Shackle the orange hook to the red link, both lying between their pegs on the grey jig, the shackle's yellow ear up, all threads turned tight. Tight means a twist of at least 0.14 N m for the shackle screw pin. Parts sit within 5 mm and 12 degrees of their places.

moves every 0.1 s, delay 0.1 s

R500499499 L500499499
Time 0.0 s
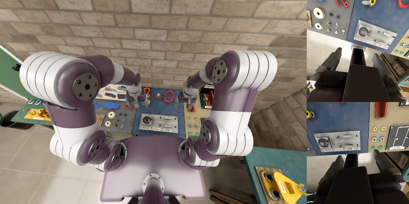C558 R553652338500600501600500502094e550541294 L478640333500600501600500501094e462536284

B500499496
B502497487
B503493473
B504489460
B505486449
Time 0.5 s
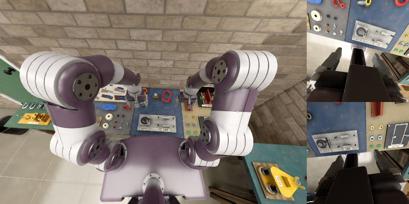C558 R553652338500600501600500502094e550541295 L479640333500600501600500501094e462536283

R502500499 B507484438
B507482430
B507481425
B507480423
B507480424
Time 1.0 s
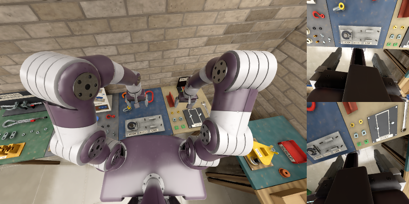C558 R553653338500600501600500502094e548541295 L479640333500600501600500501094e460536282

B507481426
B507482431
B506485440
B505487450
B504490462
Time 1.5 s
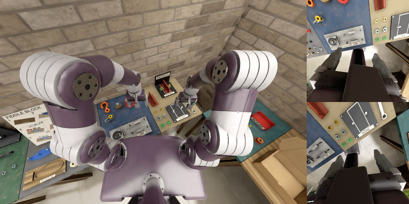C558 R552653338500600501600500502094e548541294 L478640333500600501600500501094e460536282

B503493474
B502497487
hold
hold
hold
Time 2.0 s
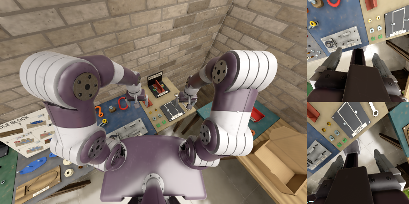C558 R553652338500600501600500502094e550541294 L478640333500600501600500501094e462536284

hold
hold
L497499503500499500500
L491499508
L482500517500497500500
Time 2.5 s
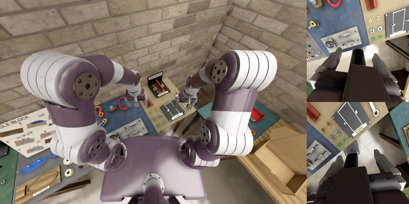C558 R553652338500600501600500502094e550541294 L477640334500600501600500502094e461536284

L474502525500495500500
L468506533500494500500
L465510537500494500500
L463514538500493501500
L463517537500493501500
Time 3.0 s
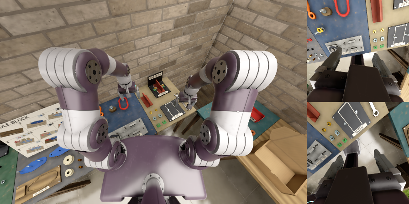C558 R553652338500600501600500502094e550541294 L462643350501600499599499511094e458540295

L465521536501494501500
L466525535501494501500
L467529532501494501500
L468533531501494501500
L472537529501495500500
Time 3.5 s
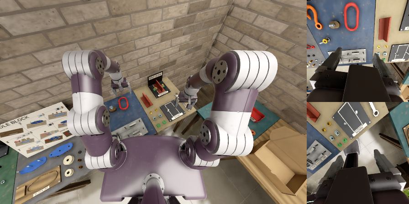C558 R553652338500600501600500502094e550541294 L446655367500600499598500522094e450552314

L475541527502496500500
L478544523502496501500
L480547520501496501500
L483549517501497501500
L486551514501498501500
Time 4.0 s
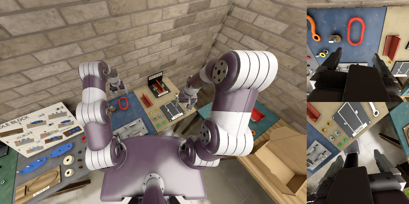C558 R553652338500600501600500502094e551541294 L432680381501600499595500530094e442573330

L490554510501498501500
L493553507
L496548504502499500500
L498542502
L499529501
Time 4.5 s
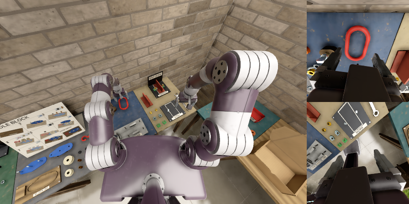C558 R553652338500600501600500502094e551540293 L428705385500600499595500532094e438598337

L500518500
L501508500
hold
hold
hold
hold
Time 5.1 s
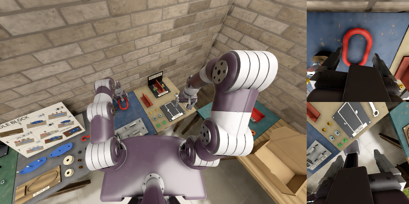C558 R553652338500600501600500502094e551541294 L427714386500600500595500533094e438606338

hold
L500498498
hold
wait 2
L500503497
L499507496499499500500
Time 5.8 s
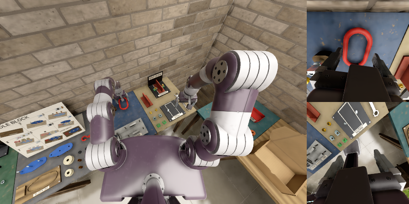C558 R553652338500600501600500502094e551541294 L427714386500600500595500533094e438606338

L499511496
L499513497
L499512497
L500509498
L500504499
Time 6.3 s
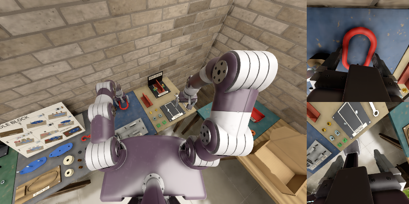C558 R553652338500600501600500502094e551541294 L427720384500600499594500533094e438611338

hold
hold
L501499499500500500460
L500499499500500500460
L500499499500500500490
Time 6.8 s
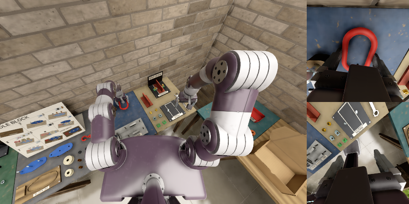C558 R553652338500600501600500502094e551541294 L427721385500600499594500533092e438612338

L500499499500500500490
L500499499500500500490
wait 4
L501494499
L502487497
L505476491501505500500
L510469482501511500500
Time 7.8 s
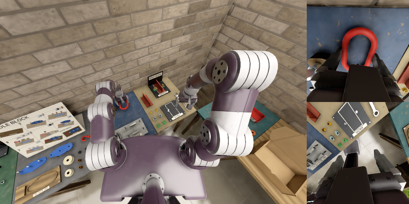C558 R553652338500600501600500502094e551541293 L427718383500600499594500533092e438610338

L517467469500519500500
L522471459500525500500
L525479452500529500500
L527485450499530500500
L527489450499530500500
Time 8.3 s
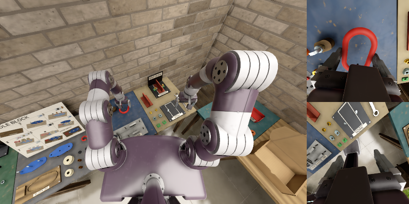C558 R553652338500600501600500502094e551540294 L437705365500600501600500492092e442588333

L527492451499530500500
L527495450499531500500
L527496449499531500500
Re500500500 L527499449499530499500e520493499
L526501451499530500500e522499501
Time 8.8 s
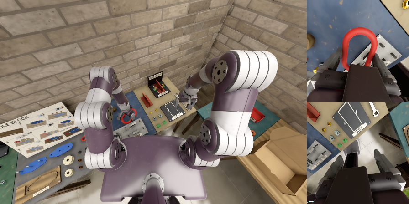C558 R553652338500600501600500502094e551541294 L452703340500600501580501440092e451577327

L523504455499527500500e522504500
L518507462499522500500
L512507475499515500500
L507506485499509500500
L503503494
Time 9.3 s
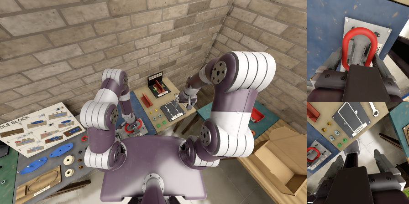C558 R553653338500600501600500502094e550541294 L461707322499600500552501415092e462580327

hold
L500498499
hold
hold
hold
L499501498
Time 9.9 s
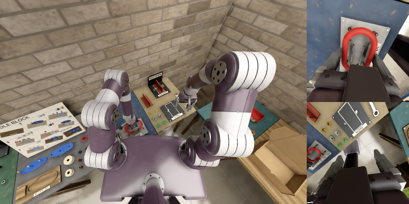C558 R553653338500600501600500502094e550541294 L462709321500600500549500413092e463582328

L499505496
L499508496
L499509497
L500508499501500500500
L500508499501500500510
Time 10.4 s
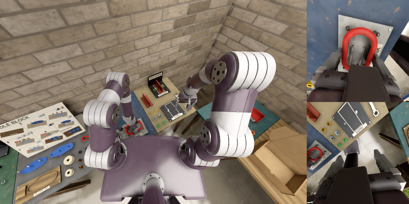C558 R553653338500600501600500502094e550541294 L461713320500600500549500413092e463586329

hold
hold
hold
L500500499
hold
hold
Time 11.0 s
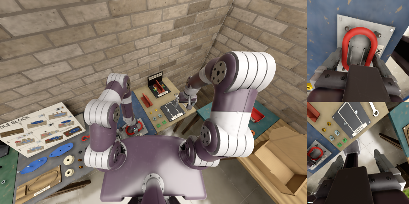C558 R553653338500600501600500502094e550541294 L461715320500600501549501413094e463588330

hold
hold
L500494499
L499487499
L497477501500499500500
L493469502500496500500
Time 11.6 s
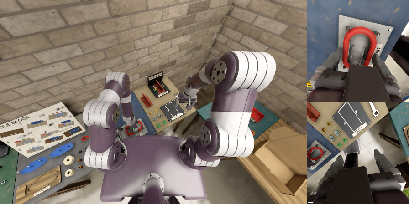C558 R553653338500600501600500502094e550541294 L461713320500600501549501413094e463586329

L482466508500489499500
L470468514499483499500
L460474519499478500500
L455480521499475501500
L454485522500473501500
